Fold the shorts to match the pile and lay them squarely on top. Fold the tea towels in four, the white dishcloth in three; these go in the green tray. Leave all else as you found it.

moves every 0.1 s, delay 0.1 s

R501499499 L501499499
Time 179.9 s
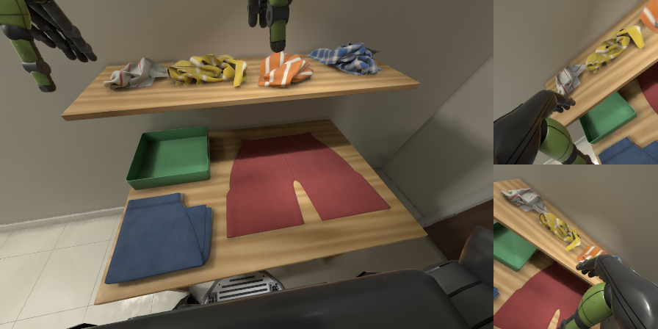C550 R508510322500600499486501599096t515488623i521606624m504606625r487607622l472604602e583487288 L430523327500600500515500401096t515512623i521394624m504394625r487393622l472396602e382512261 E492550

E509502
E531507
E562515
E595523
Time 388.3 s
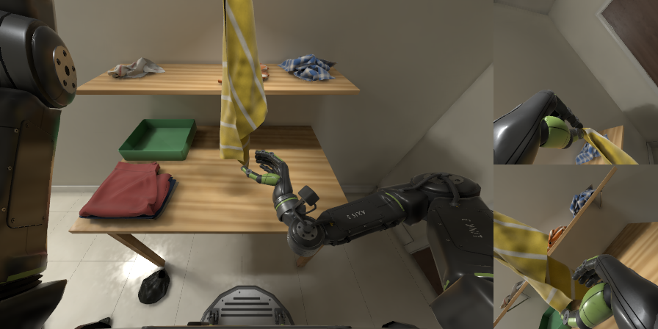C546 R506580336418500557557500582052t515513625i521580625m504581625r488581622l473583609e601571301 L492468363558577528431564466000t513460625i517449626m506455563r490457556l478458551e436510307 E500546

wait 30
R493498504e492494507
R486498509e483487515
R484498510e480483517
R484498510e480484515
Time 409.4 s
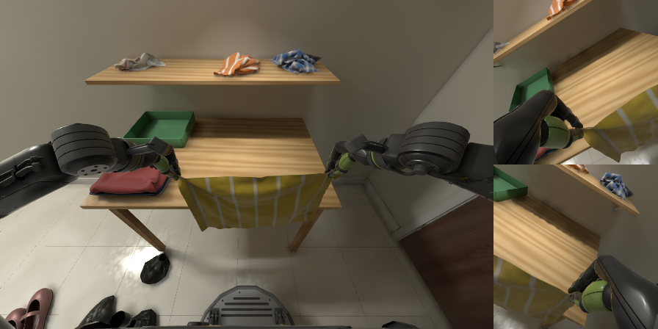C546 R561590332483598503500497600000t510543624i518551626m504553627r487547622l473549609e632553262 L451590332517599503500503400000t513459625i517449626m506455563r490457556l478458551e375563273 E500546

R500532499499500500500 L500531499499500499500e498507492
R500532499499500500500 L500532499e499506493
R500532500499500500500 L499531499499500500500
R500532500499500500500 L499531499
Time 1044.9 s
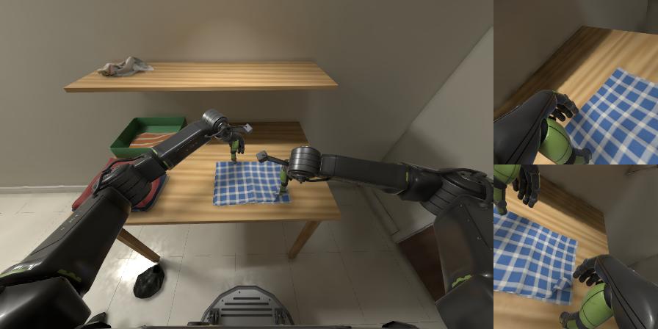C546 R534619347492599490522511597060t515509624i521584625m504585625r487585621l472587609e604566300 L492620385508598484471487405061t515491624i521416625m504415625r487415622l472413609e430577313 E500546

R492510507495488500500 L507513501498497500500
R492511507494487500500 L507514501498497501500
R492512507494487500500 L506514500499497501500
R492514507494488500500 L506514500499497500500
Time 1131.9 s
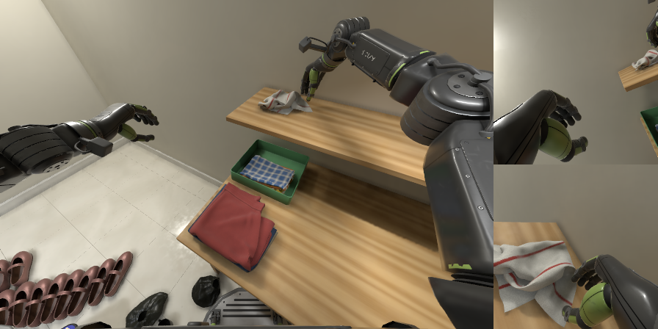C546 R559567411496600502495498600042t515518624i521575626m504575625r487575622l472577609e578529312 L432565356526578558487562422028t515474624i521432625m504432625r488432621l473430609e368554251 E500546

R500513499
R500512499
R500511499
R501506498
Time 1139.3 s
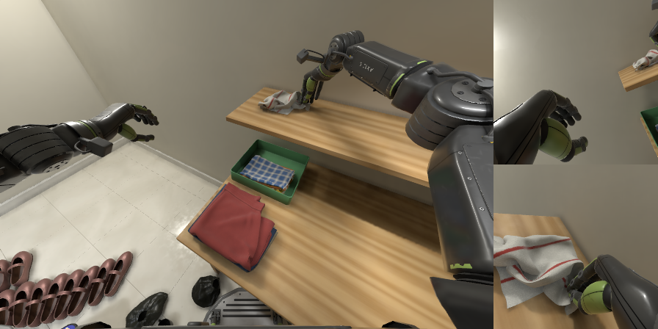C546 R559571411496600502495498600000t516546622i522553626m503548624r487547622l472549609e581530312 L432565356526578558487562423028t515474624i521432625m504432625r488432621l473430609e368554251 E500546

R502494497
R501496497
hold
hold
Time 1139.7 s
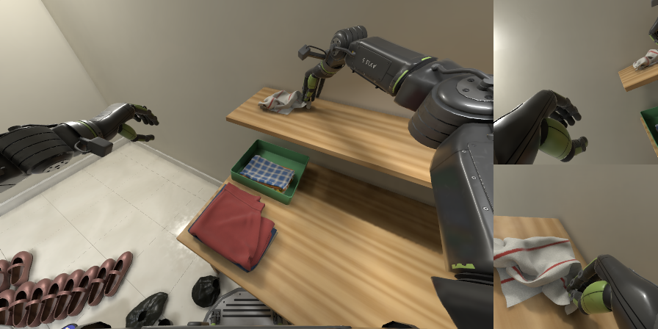C546 R559569410496600502495498600000t516546622i522553626m503548624r487547622l472549609e582529311 L432565356526578557487562422028t515474624i521432625m504432625r488432621l473430609e368554251 E500546

hold
R503496497
R504492495501501500500
R505489494502501500500
R506489493502501500500
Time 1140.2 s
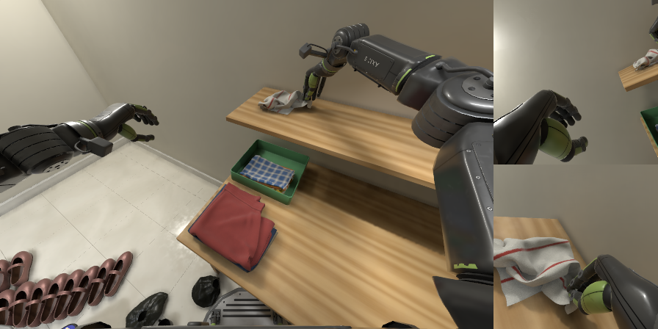C546 R560567409497600503496497600000t516546622i522553626m503548624r487547622l472549609e584527310 L432565356526578557487562422028t515474624i521432625m504432625r488432621l473430609e368554251 E500546

R506490493502501500500
R507490493502501500500
R507489493502501500500
R508489492503502500500
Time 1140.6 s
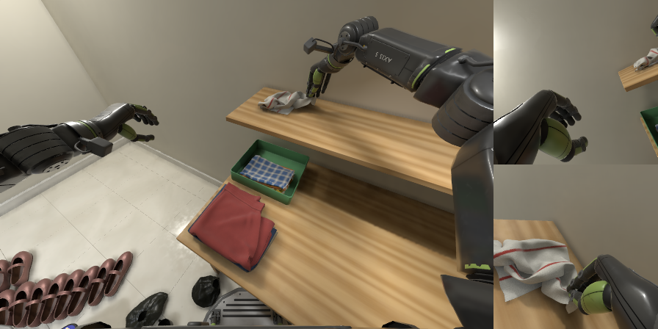C546 R563563407497600506498494600000t516546622i522553626m503548624r487547622l472549609e589525307 L432565356526578558487562422028t515474624i521432625m504432625r488432621l473430609e368554251 E500546

R508490491503502500500
R509489491503502500500
R509489491503502500500
R509489491503502500500
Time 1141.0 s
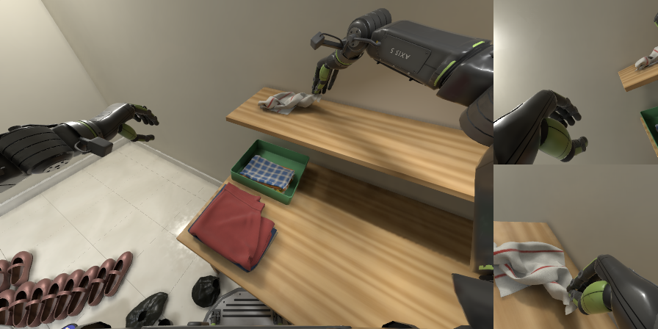C546 R566558404497599511501489599000t516546622i522553626m503548624r487547622l472549609e594522302 L432565356526578557487562422028t515474624i521432625m504432625r488432621l473430609e368554251 E500546

R509491490502503500500
R509491490502503500500
R508492491503502500500
R508492491503502500500
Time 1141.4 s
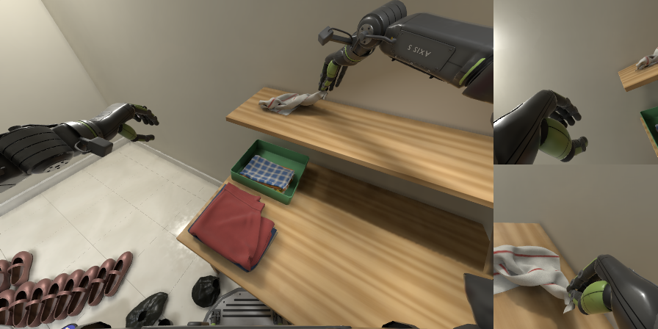C546 R570554401498599515505485599000t516546622i522553626m503548624r487547622l472549609e599520298 L432565356526578557487562422028t515474624i521432625m504432625r488432621l473430609e368554251 E500546

R508493491502502501500
R509493492502502500500
R508494492502502500500
R507495493
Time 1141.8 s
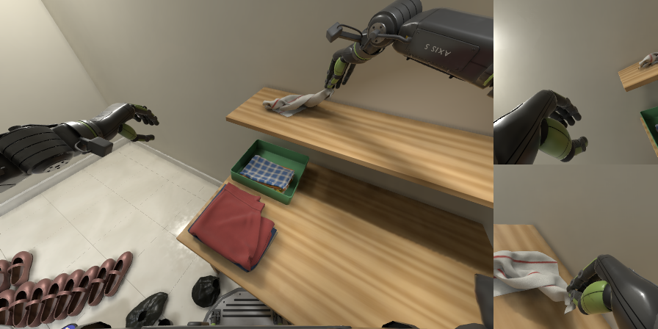C546 R573552398498598519508481598000t516546622i522553626m503548624r487547622l472549609e603519294 L432565356526578557487562422028t515474624i521432625m504432625r488432621l473430609e368554251 E500546

R504497495501501500500
hold
hold
hold
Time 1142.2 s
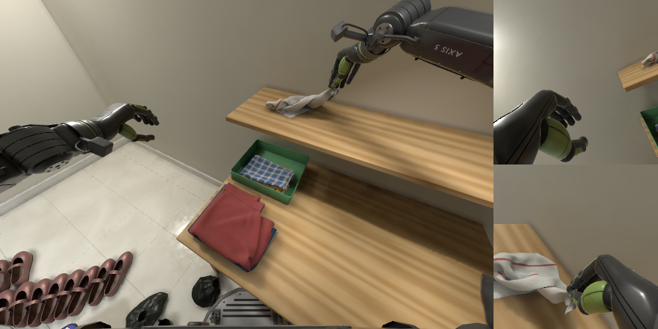C546 R574551396499598520509480598000t516546622i522553626m503548624r487547622l472549609e604519293 L432565356526578557487562422028t515474624i521432625m504432625r488432621l473430609e368554251 E500546

hold
R502501495
R504504492501501500500
R505505490501502500500
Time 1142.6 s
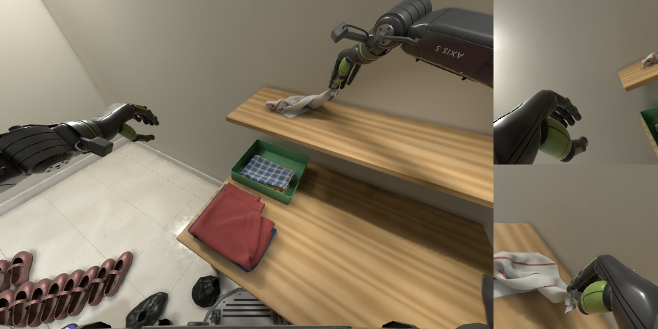C546 R575552395499598521510480597000t516546622i522553626m503548624r487547622l472549609e606519292 L432565356526578557487562422028t515474624i521432625m504432625r488432621l473430609e368554251 E500546

R505505490501502500500
R505506489501502500500e507498493
R505506489501502500500
R504505488501502500500
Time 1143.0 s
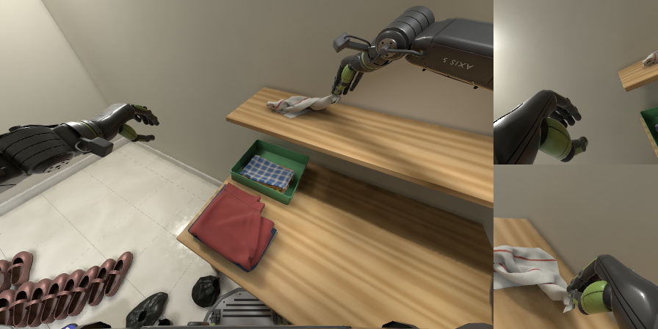C546 R577555391500597522513478597000t516546622i522553626m503548624r487547622l472549609e610519288 L432565356526578558487562423028t515474624i521432625m504432625r488432621l473430609e368554251 E500546

R505506488501503500500
R505506487501503500500
R506506486500503500500
R506506485500503500500
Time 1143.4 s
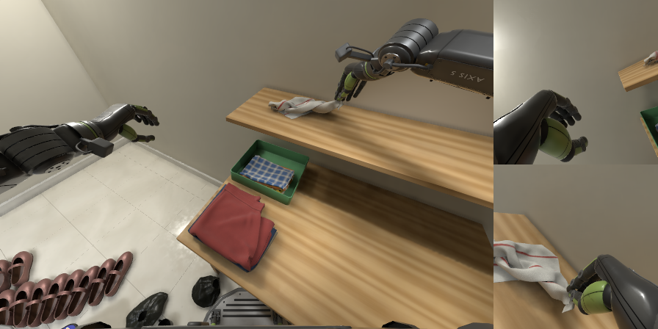C546 R579558386501597523517477596000t516547622i522553626m503548624r487547622l472549609e614520284 L432566356526578557487562422028t515474624i521432625m504432625r488432621l473430609e368554251 E500546

R505506485500503500500
R504505486500503500500
R504504486500504500500
R505504485500504499500
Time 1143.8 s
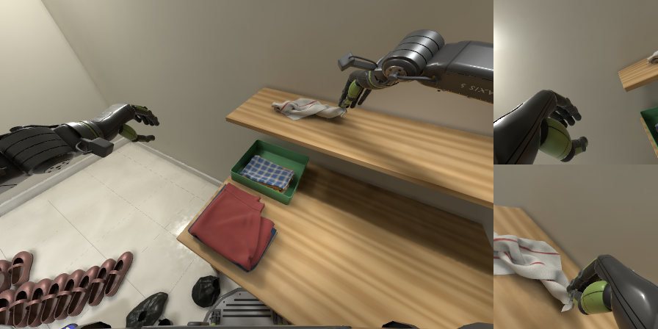C546 R581561380502597524522476595000t516547622i522553626m503548624r487547622l472549609e617522280 L432566356526578557487562422028t515474624i521432625m504432625r488432621l473430609e368554251 E500546

R504504485500503499500
R503504486500503500500
R504503487501503500500
R503502488501502500500
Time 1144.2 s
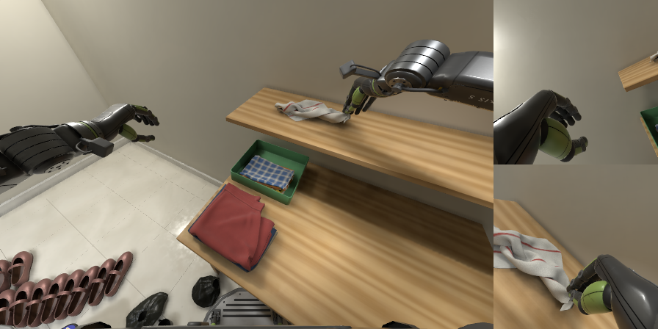C546 R582563374504597525526475593000t516547622i522553626m503548624r487547622l472549609e620523277 L432566356526578557487562422028t515474624i521432625m504432625r488432621l473430609e368554251 E500546

R503502488500502500500
R503502488500503500500
R503502490
R501501493500501500500
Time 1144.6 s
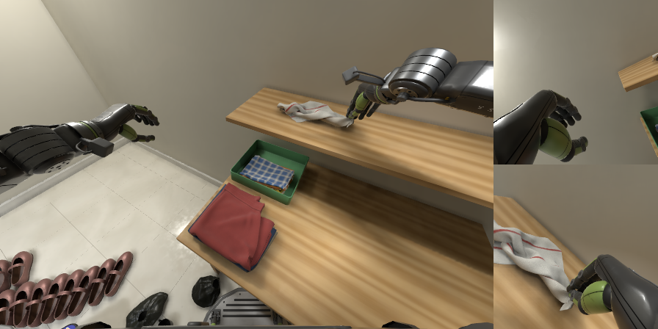C546 R583564369505597525529475592000t516547622i522553626m503548624r487547622l472549609e622525274 L432566356526578557487562422028t515474624i521432625m504432625r488432621l473430609e368554252 E500546

hold
hold
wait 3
R500498499
hold
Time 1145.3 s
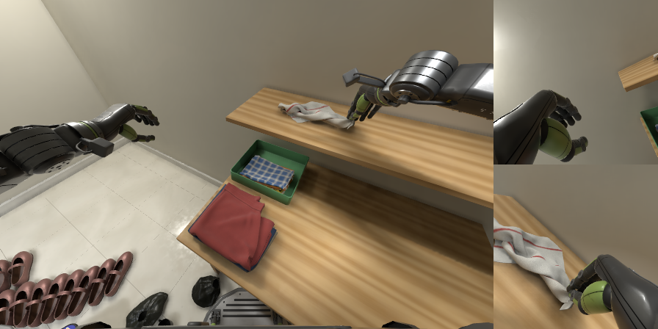C546 R583564369505597525530475592000t516547622i522553626m503548624r487547622l472549609e622525274 L432566356526578557487562422028t515474624i521432625m504432625r488432621l473430609e368554252 E500546

hold
hold
R502496501501500502500
R503492504501499503500
R503491506501499504500
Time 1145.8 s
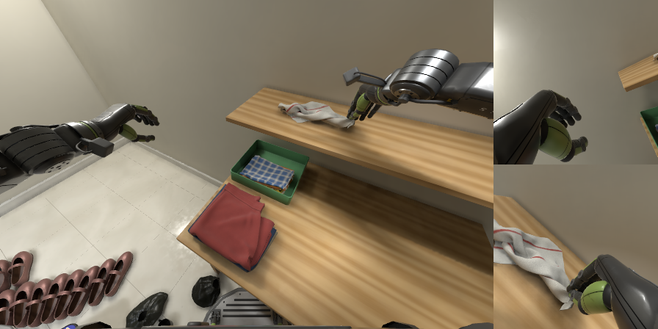C546 R584563370503597526530475592000t516547622i522553626m503548624r487547622l472549609e623525274 L432566356526578557487562422028t515474624i521432625m504432625r488432621l473430609e368554251 E500546

R503491506502499505500
R503490506502499505500
R504490507502498505500
R503489508502498505500
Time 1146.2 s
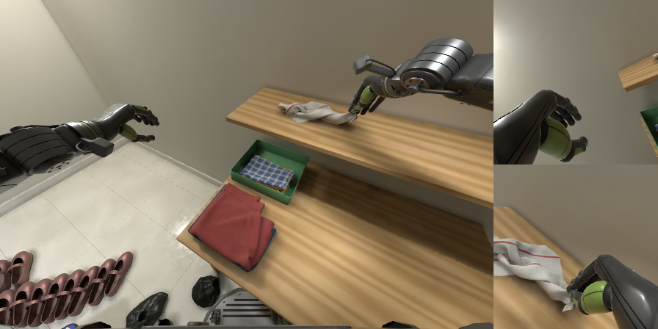C546 R585559373496596528530475592000t516547622i522553626m503548624r487547622l472549609e623525273 L432566356526578557487562422028t515474624i521432625m504432625r488432621l473430609e368554251 E500546

R504489508502499505500e498497501
R503488508502499505500
R502488508503498505500
R502489509503498506500
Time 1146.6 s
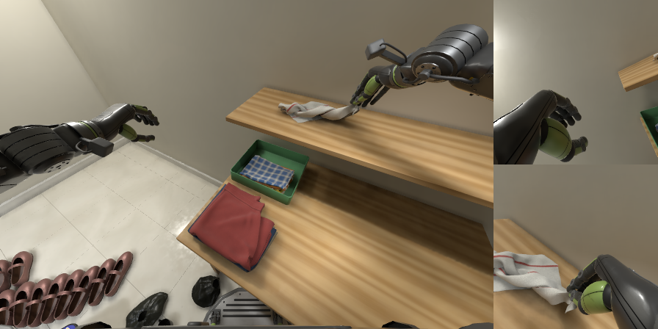C546 R586554378488594530530474592000t516547622i522553626m503548624r487547622l472549609e622524274 L432565356526578557487562422028t515474624i521432625m504432625r488432621l473430609e368554251 E500546

R503490508502499505500
R502490507502499504500
R500491507502499504500
R500492507502499504500m501495497
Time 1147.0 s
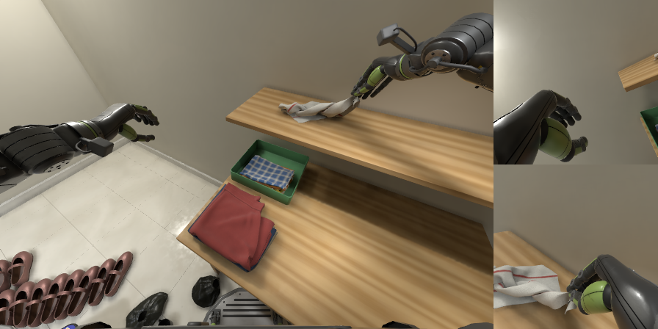C546 R586550382480592533530474592000t516547622i522553626m504548624r487547622l472549609e622525275 L432565356526578558487562422028t515474624i521432625m504432625r488432621l473430609e368554251 E500546

R501492506502499504500
hold
hold
hold
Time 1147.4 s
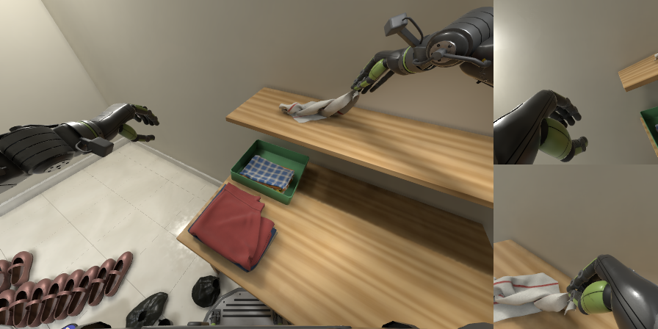C546 R586548384476591534530473592000t516547622i522553626m504548624r487547622l472549609e621525276 L432565356526578557487562422028t515474624i521432625m504432625r488432621l473430609e368554251 E500546

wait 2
R499499500
R497499501500499500500 B500500498
R494498502 B500500495
R493498502500499500500 B500500493
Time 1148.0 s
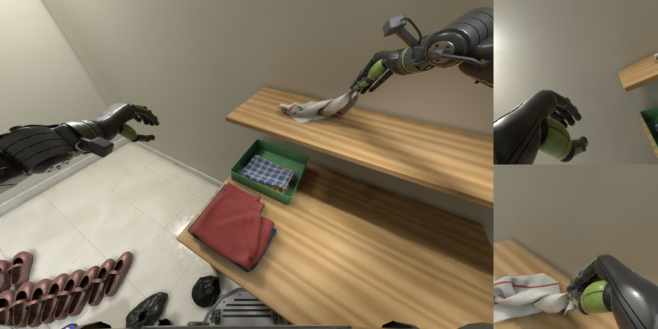C546 R586548385476591534529473592000t516547622i522553626m504548624r487547622l472549609e621525276 L432565356526578558487562422028t515474624i521432625m504432625r488432621l473430609e368554251 E500546

R491499503500498500500 B500500492
R489499505501498500500 B499500490
R487499506501498500500 B499499488
R485499506500497500500 B500499486
